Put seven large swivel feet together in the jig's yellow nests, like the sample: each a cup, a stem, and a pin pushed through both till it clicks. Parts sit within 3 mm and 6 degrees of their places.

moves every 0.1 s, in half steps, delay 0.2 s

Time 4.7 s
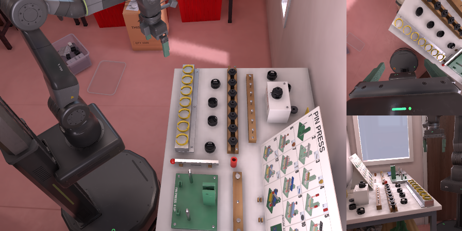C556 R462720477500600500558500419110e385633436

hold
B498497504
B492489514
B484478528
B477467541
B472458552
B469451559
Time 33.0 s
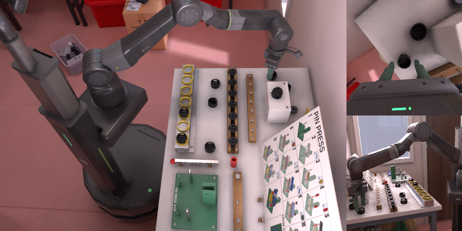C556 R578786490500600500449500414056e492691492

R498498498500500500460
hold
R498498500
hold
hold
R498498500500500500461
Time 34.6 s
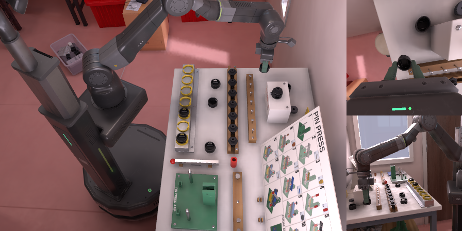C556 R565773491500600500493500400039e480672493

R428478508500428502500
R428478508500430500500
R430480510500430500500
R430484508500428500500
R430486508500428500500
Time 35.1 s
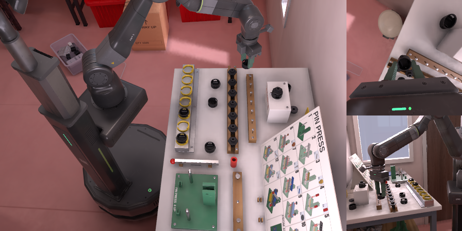C556 R545768494500600500562500421039e466659493

R430488508500430500500
R428492508500430502500
R428494508500428502500
R430496510500428500500
R430498510500428500500
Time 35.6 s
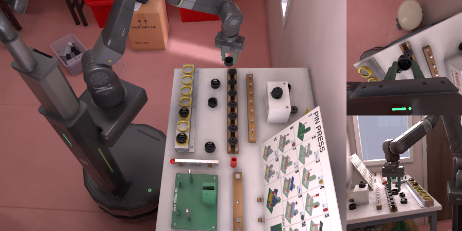C556 R528765496500600500595500470039e453650492

R430502508500428500500
R428504508500428500500
R428506508500430500500
R430506508500430500500
R430506510500428500500
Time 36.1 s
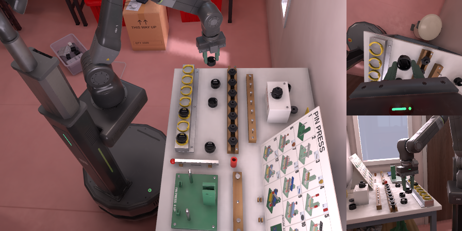C556 R507766499500600500591500543039e441643492

R430506510500428500500
R432508508500432500500
R442512506500442502500
R454514506500454502500
R472516505500472500500
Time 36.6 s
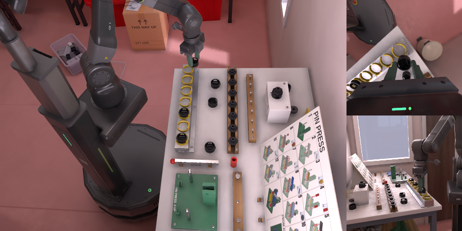C556 R491768501500600500552500585039e431639492

R486518502500488500500
hold
hold
hold
hold
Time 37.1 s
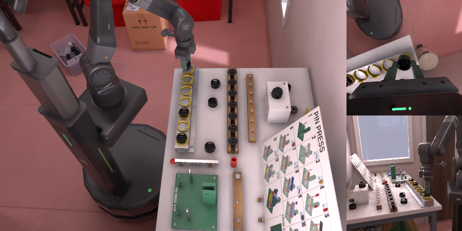C556 R486772501500600500536501593039e431640493

R498500500
hold
R500504500500498500500
R504514498502496498500
R506518498
R506514498
R502512500
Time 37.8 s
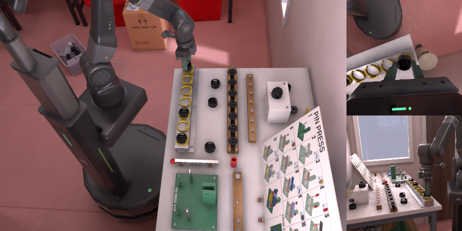C556 R487775501500600501534499594039e434641494

R498514500
R496512500
hold
hold
R498500500500500500510
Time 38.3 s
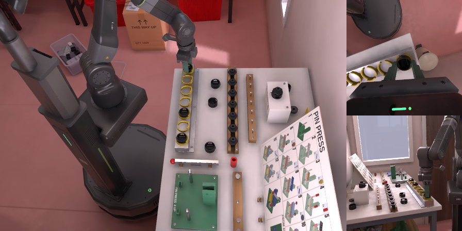C556 R487778501501600500534499594039e436642495

hold
hold
hold
R500498500
R502484498
R510470496500504500508
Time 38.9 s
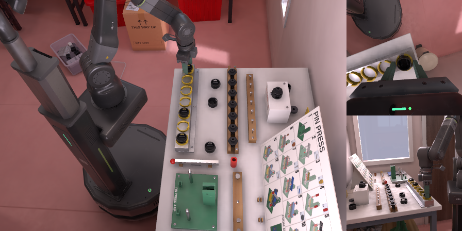C556 R488777501500600500534500594049e436642495

R538466487500514500500
R567470480500524500500
R593476473500532500500
R607482468500536500500
R613486464500538500500
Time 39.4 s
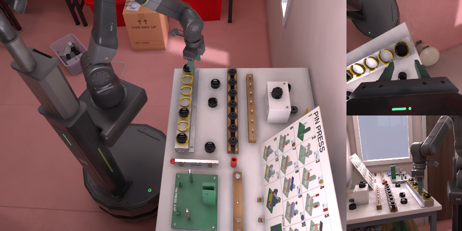C556 R501770497500600501549499587057e439642492

R613488464498538500500
R611492464498538500500
R611498466500540498500
R611504466500540498500
R611508466500538498500
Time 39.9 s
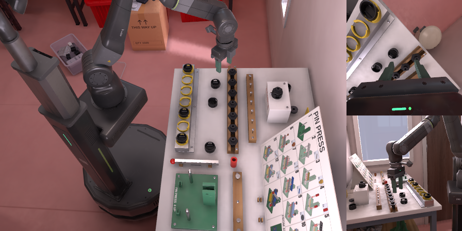C556 R535768487500600500579500561057e459653489

R611512464500538498500
R611518464500538498500
R609524466500538500500
R609528466500538500500
R607528466500538498500
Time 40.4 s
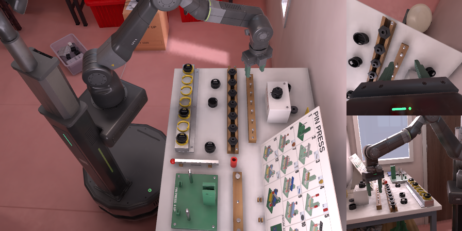C556 R563772479499600500595501533057e480672486

R601528468498536498500
R583528473500528498500
R563528480500522498500
R536524487500514498500
R514520496
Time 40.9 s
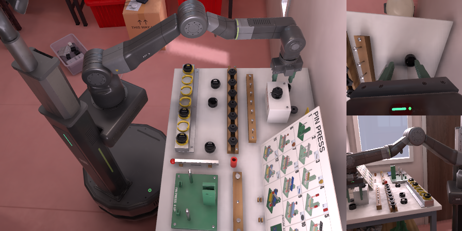C556 R587781471499600500600501504057e498700483

R502510500
hold
hold
hold
R498506500
R498516498
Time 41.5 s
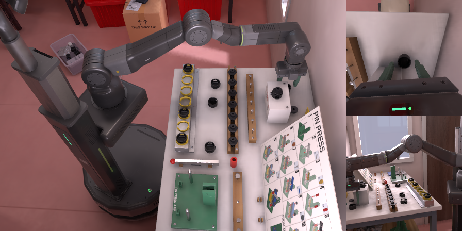C556 R589784471500600500600500501057e499705482

R498514498
R498504500500500498460
R496498500500500498460
R496498500500500500460
hold
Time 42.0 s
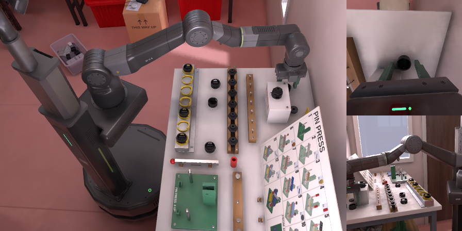C556 R589786471500600500600500501057e500705482

hold
R498498500500500500460
R498494500
R496476500
R496452498
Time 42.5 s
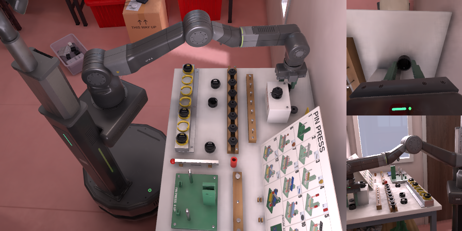C556 R590786471500600500600500501039e500706482

R496424498
R490404498500504500500
R474400501500510500500
R452410502500518500500
R426432501500530500500
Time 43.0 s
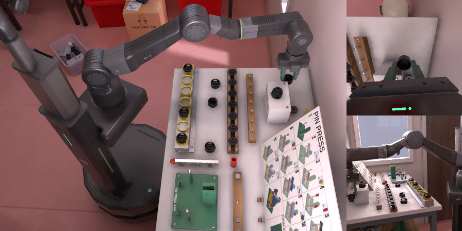C556 R587767471500600500600500498039e496695482

R404456501500540500500
R392476502500544500500
R388484500500546502500
R388490500500546502500
R390494502500546500500
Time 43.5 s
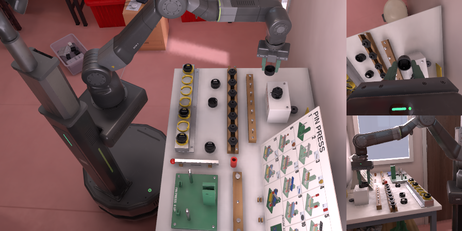C556 R560756471501600500591499459039e476666482

R388498502500546500500
R388502500500546502500
R390508502500544502500
R390512502500544502500
R390516502500546500500
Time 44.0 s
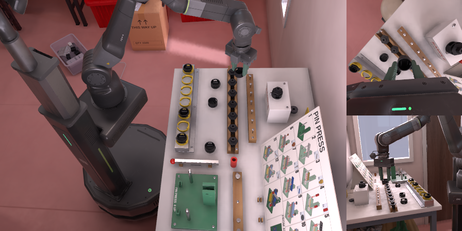C556 R534757471501600499569499428039e455649481

R392520502500546500500
R392526502500544502500
R394528502500544502500
R394528502500544500500
R398528502500542500500
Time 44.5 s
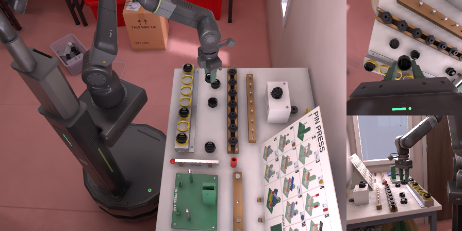C556 R505763471500600499533499406039e438641481

R412528503500536500500
R432528502500528500500
R458526501500516502500
R480522501500508502500
R494512500
